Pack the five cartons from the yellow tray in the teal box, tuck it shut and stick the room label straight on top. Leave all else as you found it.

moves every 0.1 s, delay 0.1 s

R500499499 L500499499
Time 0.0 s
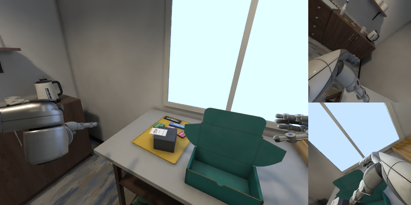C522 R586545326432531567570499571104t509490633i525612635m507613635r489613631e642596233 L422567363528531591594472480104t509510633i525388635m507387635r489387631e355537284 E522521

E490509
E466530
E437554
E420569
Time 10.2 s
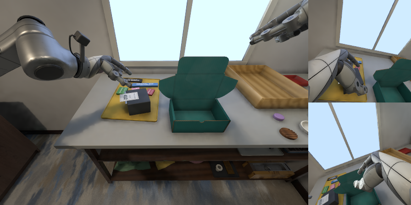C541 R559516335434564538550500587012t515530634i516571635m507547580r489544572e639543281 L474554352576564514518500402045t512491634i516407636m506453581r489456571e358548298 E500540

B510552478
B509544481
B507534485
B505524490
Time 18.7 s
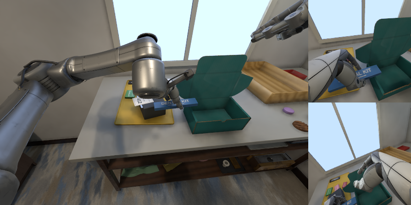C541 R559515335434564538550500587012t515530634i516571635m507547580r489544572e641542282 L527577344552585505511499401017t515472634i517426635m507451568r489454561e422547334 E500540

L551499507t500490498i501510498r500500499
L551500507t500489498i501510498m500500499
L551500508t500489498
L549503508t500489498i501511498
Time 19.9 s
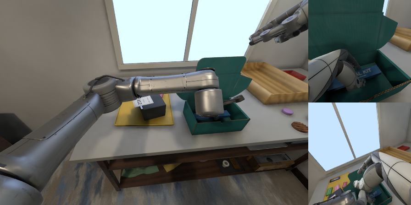C541 R559517335434564538550500587012t515530634i516571635m507547580r489544572e641543282 L565604352553585505509500400016t515472634i516426636m507451567r489454560e454562333 E500540

L499509499t499496499m500501503r500500502
Lt499495499r500501503
Lt499494499i500505499m500501503
Lt499495499i500504499r500501502
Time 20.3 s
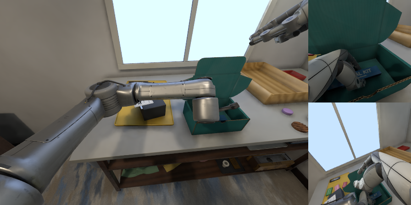C541 R559517335434564538550500587012t515530634i516571635m507547580r489544572e641543282 L565608352553585505509500400017t515472634i517426635m507452570r489454562e454564333 E500540

L499499499501499500500t499496499i500503499
Lt500499500i501501500m500500499r500500499
Lt500501500i501500500
hold
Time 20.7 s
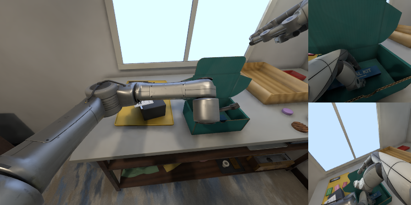C541 R559517335434564538550500587012t515530634i516571635m507547580r489544572e641543282 L565607352553585506510501401017t515472634i517425636m507453571r489455563e454563333 E500540

Lt500502500i500499500
hold
Lt500504500i500497500
Lt499508500i500494500m500500503r500500503
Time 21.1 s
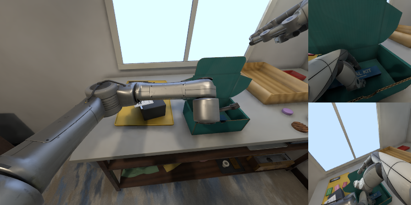C541 R559517335434564538550500587012t515530634i516571635m507547580r489544572e641543282 L565607352553585506510501401019t515474634i517424636m507453570r489455562e454563333 E500540

Lt498511500i499494500m500500506r500501506
Lt498510500m500500507r500501506
Lt499508500m500500506r500501505
Lt499506500i500499500m500500504r500501503
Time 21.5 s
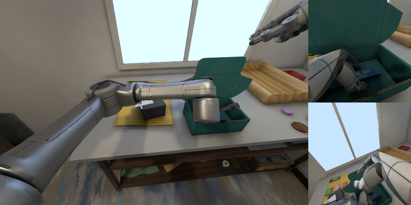C541 R559517335434564538550500587012t515530634i516571635m507547580r489544572e641543282 L565607352553585506510501401029t513481634i516418636m507453576r489456567e454563333 E500540

hold
Lr500500501
Lt500502501m500500501r500500501
hold
L499497499t500501501
L500487499t500501500
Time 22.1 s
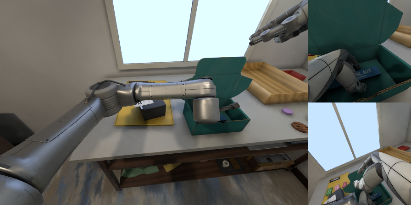C541 R559517335434564538550500587012t515530634i516571635m507547580r489544572e641543282 L565607352553585506510500401034t513485634i516417636m507453580r489457571e454563333 E500540

L500473499t500498500e500489502
L499459497t501497500e502482502
L497450496
L491449495500501500500
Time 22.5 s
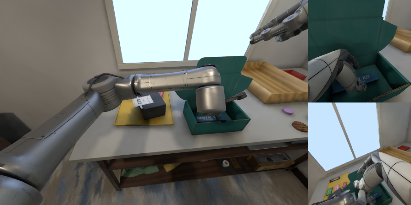C541 R559516335434564538550500587012t515530634i516571635m507547580r489544572e641543282 L565591351553585506510501401032t513483634i516417636m507453580r489457571e454555334 E500540

L482454494
L467469492499502500500
L454485491499502500500e458498505
L447495490499502500500e451506502
